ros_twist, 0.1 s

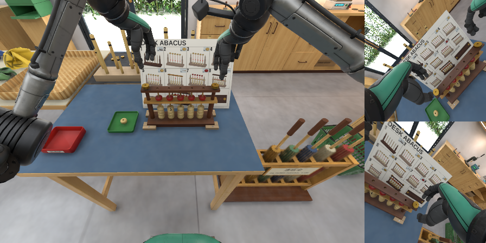R 584 -120 250, 0 -1 -100, 100 0 0, 43, tips 15 17 124, 24 75 125, 6 75 125, -10 40 66, -21 39 60. L 598 117 277, 0 0 -100, -96 29 0, 43, tips 15 -17 124, 24 -75 125, 6 -75 125, -10 -40 66, -21 -39 60. Base. Camera 160 1 473, 67 0 -74, 0 -100 0

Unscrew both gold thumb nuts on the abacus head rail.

right_twist: {linear: {x: 0.030, y: 0.011, z: -0.036}, angular: {x: -0.05, y: -0.03, z: 0.24}}
right_gripper: {position: 0.026}
right_thumb: {thumb_x: 0.010, thumb_y: 0.105, thumb_z: -0.020}
right_index: {index_x: -0.010, index_y: -0.051, index_z: -0.010}
right_middle: {middle_x: 0.000, middle_y: -0.059, middle_z: -0.020}
right_ring: {ring_x: 0.001, ring_y: 0.010, ring_z: -0.020}
right_little: {little_x: 0.000, little_y: 0.010, little_z: -0.010}
left_twist: {linear: {x: 0.006, y: 0.042, z: -0.096}, angular: {x: 0.03, y: 0.00, z: -0.23}}
left_gripper: {position: 0.026}
left_thumb: {thumb_x: 0.010, thumb_y: -0.105, thumb_z: -0.020}
left_index: {index_x: -0.011, index_y: 0.051, index_z: -0.010}
left_middle: {middle_x: 0.000, middle_y: 0.059, middle_z: -0.020}
left_ring: {ring_x: 0.001, ring_y: 0.003, ring_z: -0.021}
left_little: {little_x: 0.000, little_y: 0.000, little_z: -0.010}
cmd_vel: {linear: {x: 0.000, y: 0.000}, angular: {z: 0.00}}
